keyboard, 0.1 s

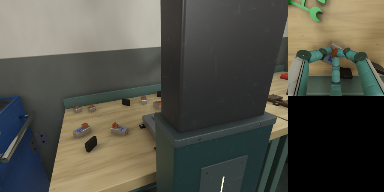R 231 325 924, 0 100 0, -99 0 17, 10, tips 0 -20 151, 9 5 151, -9 5 151. Base. Camera 366, -2 36 93, 100 5 0

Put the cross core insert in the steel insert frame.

> r5 z14
